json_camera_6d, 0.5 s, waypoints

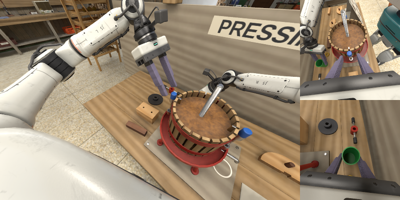R 260 -11 642, -30 30 91, 80 -44 41, 57. L 70 -44 374, 45 83 34, -64 56 -52, 54. Base. Camera 530, 0 -68 -73
{"right": {"position": [0.260, -0.011, 0.642], "rotation": [-0.524, -0.845, 0.104, 0.798, -0.445, 0.407], "gripper": 0.057}, "left": {"position": [0.070, -0.044, 0.374], "rotation": [0.624, -0.018, -0.781, -0.639, 0.562, -0.524], "gripper": 0.054}, "base": [0.000, 0.000, 0.000]}

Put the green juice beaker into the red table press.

{"right": {"position": [0.328, 0.037, 0.560], "rotation": [-0.587, -0.806, 0.071, 0.736, -0.495, 0.462], "gripper": 0.051}, "left": {"position": [-0.014, -0.013, 0.418], "rotation": [0.714, 0.006, -0.701, -0.563, 0.601, -0.568], "gripper": 0.054}, "base": [0.000, 0.000, 0.000]}
